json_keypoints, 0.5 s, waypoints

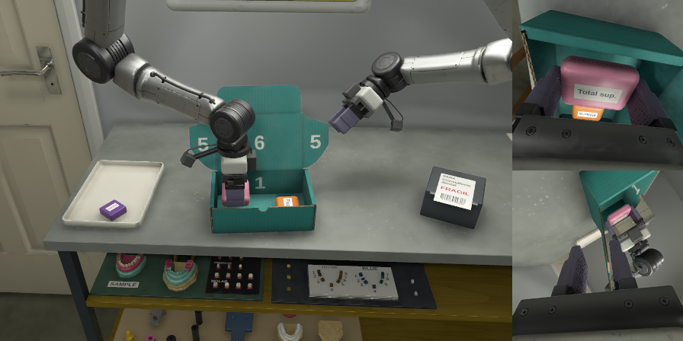R 212 -166 163, -40 68 -61, -90 -16 41, 30. L 62 72 74, 0 0 -100, 99 10 0, 81. Base. Camera -780 -22 704, 82 5 -57, 5 -100 0
{"right": {"points": [259.7, -248.0, 236.6, 234.6, -162.2, 152.7, 189.2, -170.2, 173.2]}, "left": {"points": [62.4, 72.4, 194.3, 112.3, 77.2, 74.1, 11.9, 67.1, 74.5]}, "base": [0.0, 0.0, 0.000]}

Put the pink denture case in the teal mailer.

{"right": {"points": [259.6, -248.2, 236.9, 234.5, -162.3, 153.0, 189.1, -170.3, 173.6]}, "left": {"points": [62.7, 73.1, 146.9, 119.1, 78.5, 26.7, 5.7, 67.0, 27.1]}, "base": [0.0, 0.1, 0.000]}
